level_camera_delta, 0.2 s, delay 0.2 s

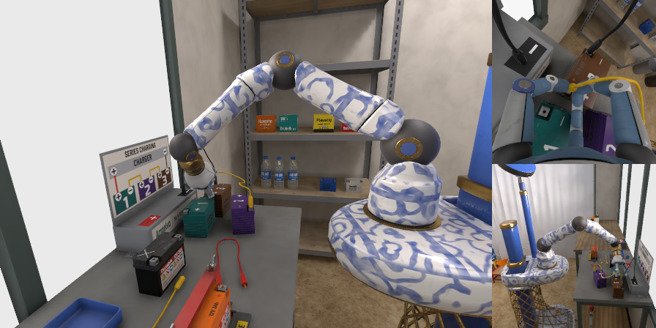R -144 293 803, 7 70 71, 99 1 -11, 6, tips 0 -15 133, 9 6 131, -2 8 130. Base. Camera 393, -1 26 97, 100 4 0

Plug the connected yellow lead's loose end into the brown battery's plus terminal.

R501499500500500499496t500516488i484490486m510488486
